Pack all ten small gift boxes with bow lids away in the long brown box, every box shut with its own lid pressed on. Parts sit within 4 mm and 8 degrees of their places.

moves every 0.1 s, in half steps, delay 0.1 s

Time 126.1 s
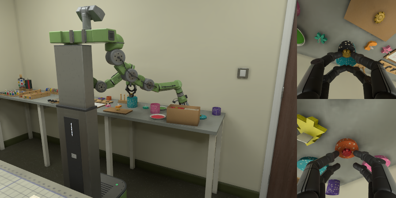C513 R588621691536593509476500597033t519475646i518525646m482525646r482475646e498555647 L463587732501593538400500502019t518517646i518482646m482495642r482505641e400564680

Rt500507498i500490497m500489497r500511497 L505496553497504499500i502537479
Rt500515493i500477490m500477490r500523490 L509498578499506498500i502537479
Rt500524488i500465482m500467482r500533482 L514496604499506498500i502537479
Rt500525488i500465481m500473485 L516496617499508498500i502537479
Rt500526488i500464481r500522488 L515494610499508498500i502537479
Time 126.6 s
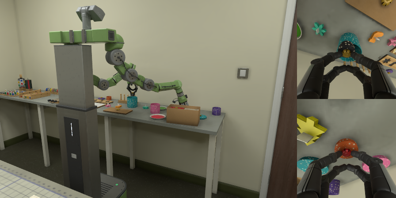C513 R588621691536593509476500597020t519482645i518518645m482505641r482495641e498555647 L466586748502593536400500505019t518517646i518482646m482495642r482505641e404560689

R497494499 L511494592499506498500i502537479
R496484497 L508494563501504497500i502537479
R496468497 L503496539501504497500i502537479
R496442497 L499496516i503537479
R497418499 L497496504i503537479
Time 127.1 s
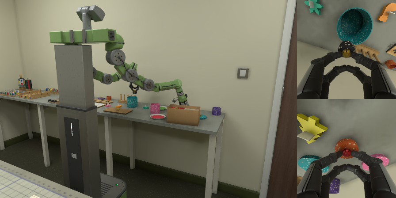C513 R588618691536593509476500597019t519483645i518518646m482505641r482495641e498555647 L469586770504594535401501510019t518517646i518482646m482495642r482505641e408550702

R497408499 Li503537479
R497410499 Li503537479
R497432499 Li503537479
R497456499 Li503537479
R497478499 Li503537479
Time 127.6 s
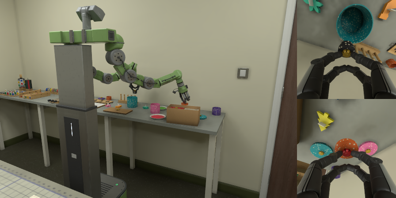C513 R588598691537593509476500597019t519483645i518518646m482505641r482495641e498551647 L469586770505593535401501511019t518517646i518482646m482495642r482505641e408550702

Li503537479
Li503537479
Li503537479
Li503537479
Li503537479 B500505500
Li503537479 B501514500
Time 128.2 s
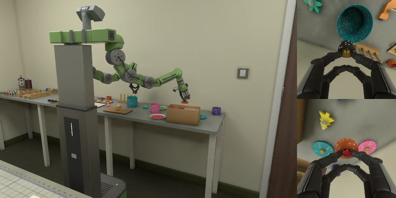C513 R588595691536593509476500597019t519483645i518518646m482505641r482495641e499550647 L469586770505593535401501511019t518517646i518482646m482495642r482505641e408550702

Li503537479 B501526500
Li504537479 B501537500
Li504537479 B501546499
Li504537479 B502554499
Li504537479 B502560499
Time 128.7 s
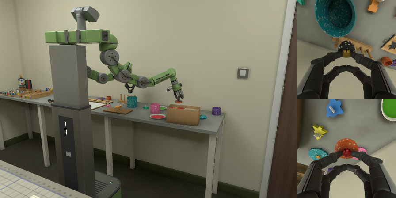C513 R573595700536593509476500597019t519483645i518518646m482505641r482495641e486550655 L454586779505593535401501511019t518517646i518482646m482495642r482505641e395550709

Li504537479 B503565500
Li504537479 B503568500
Li504537479 B503570499
Li504537479 B502569499
Lt499474487i504537479 B502568499
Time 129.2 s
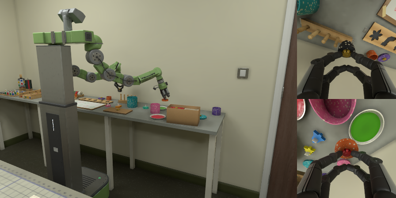C513 R543595717536593509477500597019t519483645i518518646m482505641r482495641e457550671 L425586796505593535401501511019t518517646i518482646m482495642r482505641e366550726

Li504537479 B502564500
Li504537479 B502559500
Li504537479 B502552500
Li504537479 B502544499
Li504537479 B501534499
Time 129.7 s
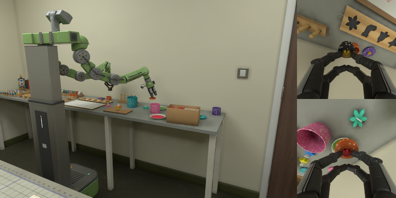C513 R515595732537593509477500597019t519483645i518518646m482505641r482495641e428550687 L397586811505594535401501511019t517517646i518482646m482495642r482505641e338550742

Lt501474487i504537479 B501525500
L502498495i504537479 B500514500
Li504537479 B503507500
Li504537479 B511508500
Li504537479 B522515500
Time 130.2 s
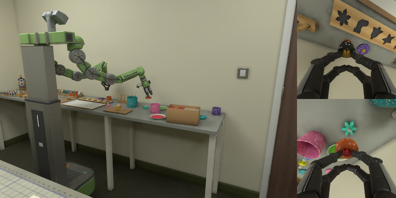C513 R507595737537593509477500597019t519483645i518518646m482505641r482495641e418550693 L389585816505593535401501511019t518517646i518482646m482495642r482505641e328550748

Li504537479 B527520500
Li504537479 B524519500
Li504537479 B514511500
R496492491500500500500 Li504537479
R501494475 Li504537479
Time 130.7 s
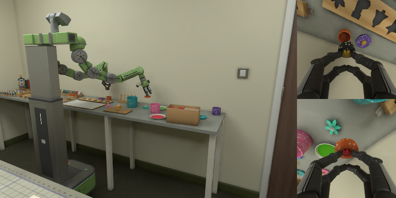C513 R505595753537593507477501597019t519483645i518518646m482505641r482495641e416550706 L387588833505594534401501511019t518517646i518482646m482495642r482505641e326550762

Li504537479
Li504537479
Li504537479
Li504537479
Li504537479
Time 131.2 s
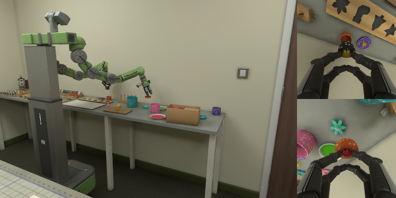C513 R506595748536593509477500597019t519483645i518518646m482505641r482495641e417550705 L388586828505593535401501511019t518517646i518482646m482495642r482505641e326550761

Li504537479
Li504537479
Li504537479
L496498497i504537479
Li504537479
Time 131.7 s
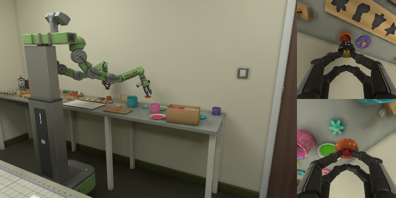C513 R506595748536593509477500597019t519483645i518518646m482505641r482495641e417550706 L388586828505593535401501511019t518517646i518482646m482495642r482505641e326550761

Li504537479
Li505537479
R496496500t500524488i501463480 Li505537479
R496496497 Li505537479
Li505537479
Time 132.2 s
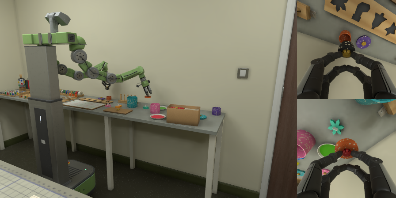C513 R506595749536593508477500597019t519483645i518518646m482505641r482495641e417550706 L388586829505593535401501511019t518517646i518482646m482495642r482505641e326550761

Li505537479
L497498499i505537479
Li505537479
L502510508i505537479
L507524519i505537479
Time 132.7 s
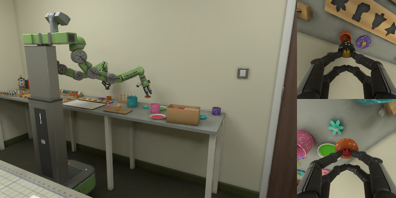C513 R506595749536593508477500597019t519483645i518518646m482505641r482495641e417550706 L388587830505593535401501511019t518517646i518482646m482495642r482505641e326550762

L509548522501500497500i505537479
L508568516i505537479
L502566508i505537479
L499546503i505537479
L496524497i505537479
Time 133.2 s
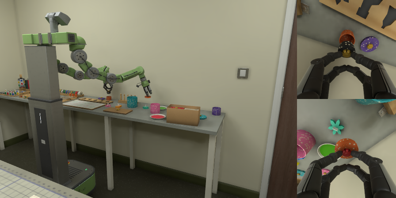C513 R506595749536593508477500597019t519483645i518518646m482505641r482495641e417550706 L390600834505593535401502511019t518517646i518482646m482495642r482505641e327549763

Li505537479
L496498497i505537479
Li505537479
Li505537479
Li505537479
L496498500i505537479
Li505537479
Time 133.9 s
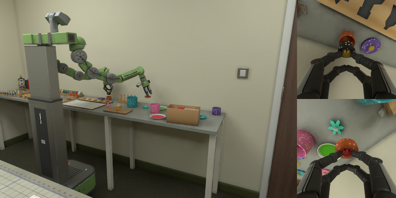C513 R506595749536593508477500597019t519483645i518518646m482505641r482495641e417550706 L390602834506593535401502511019t518517646i518482646m482495642r482505641e326550763

Li505537479
Li505537479
Li505537479
L496498500i505537479
L496500500i505537479
L497504499500498504500i505537479
L498508496499498507500i505537479
L501510497497500508500i505537479
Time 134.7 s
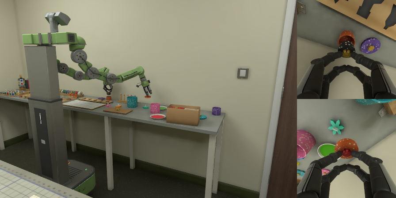C513 R506595749536593508477500597019t519483645i518518646m482505641r482495641e417550706 L390603834504593535401500510019t518517646i518482646m482495642r482505641e328549763

L499512498497500508500i505537479
L499512498i505537479
L496518497i505537479
Ri501463480 L495522498i505537479
Ri501463480 L495524498i505537479
